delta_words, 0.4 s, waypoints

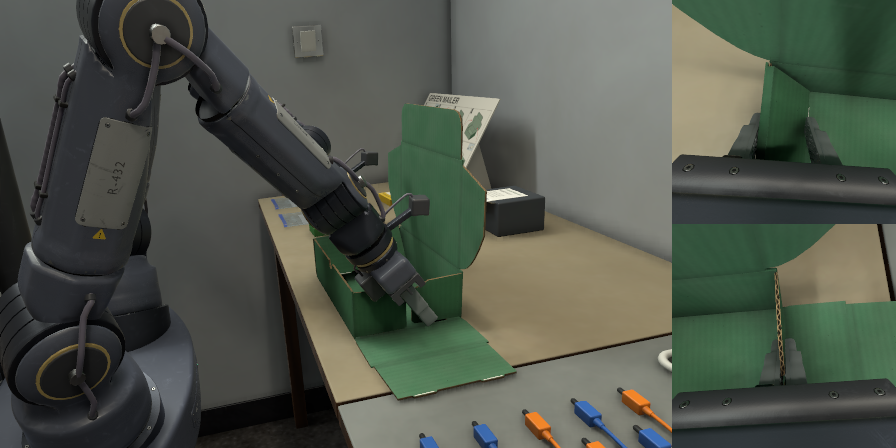R 102 355 686, 53 84 14, 25 0 -97, 3. L 46 329 905, 48 87 13, 26 0 -97, 47. Base. Camera 1173, -2 29 96, 100 8 0

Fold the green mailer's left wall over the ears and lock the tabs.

R right 1 down 5 away 1 tipright 1 close 3 L left 3 down 2 away 16 tipaway 0 close 47 B500500500
